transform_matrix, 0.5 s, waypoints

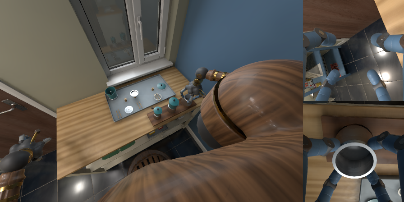R 402 -596 103, 0 0 -100, 70 71 0, 75, tips 0 -45 178, 48 0 178, 1 49 178, -46 0 179. L 560 577 155, 59 40 -70, 28 -92 -29, 90, tips 0 55 179, 54 0 179, 0 -55 179, -54 0 179. Base. Head -29 57. Camera 95 -35 859, 48 -26 -84, -48 -88 0
right matrix: -0.715 0.700 0.002 0.402 0.700 0.715 0.001 -0.596 -0.001 0.002 -1.000 0.103; gripper: 0.075; thumb: 0.000 -0.045 0.178; index: 0.048 0.000 0.178; middle: 0.001 0.049 0.178; ring: -0.046 0.000 0.179
left matrix: 0.761 0.278 0.586 0.560 0.027 -0.916 0.401 0.577 0.648 -0.289 -0.704 0.155; gripper: 0.090; thumb: 0.000 0.055 0.179; index: 0.054 0.000 0.179; middle: 0.000 -0.055 0.179; ring: -0.054 0.000 0.179
base: 0.000 0.000 0.000
head: -0.500 0.986

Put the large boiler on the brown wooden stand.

right matrix: -0.709 0.695 -0.119 0.406 0.700 0.714 0.000 -0.594 0.085 -0.083 -0.993 0.103; gripper: 0.060; thumb: 0.000 -0.032 0.173; index: 0.025 0.000 0.170; middle: 0.001 0.027 0.170; ring: -0.024 0.003 0.171
left matrix: 0.762 0.278 0.585 0.560 0.028 -0.916 0.400 0.577 0.647 -0.288 -0.706 0.155; index: 0.054 0.000 0.178; middle: 0.000 -0.054 0.179; ring: -0.054 0.000 0.178
